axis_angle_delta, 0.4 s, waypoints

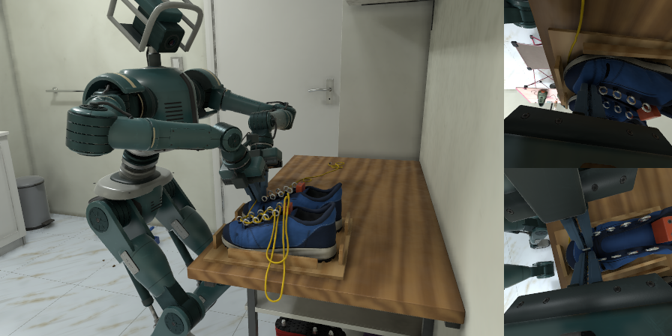R 412 -120 86, 14 49 -86, 98 3 18, 4. L 411 -85 83, 17 -47 -87, 98 3 17, 4. Base. Camera 802 -1015 435, -39 88 -27, 92 40 -3

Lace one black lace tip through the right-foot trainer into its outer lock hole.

right position: -0.2 -0.1 0.0; rotation: -0.71 0.39 0.59 0.9; gripper: 1.9
left position: -0.1 0.6 -0.2; rotation: 0.07 -0.50 0.86 0.9; gripper: 0.0
base: 0.0 0.0 0.0
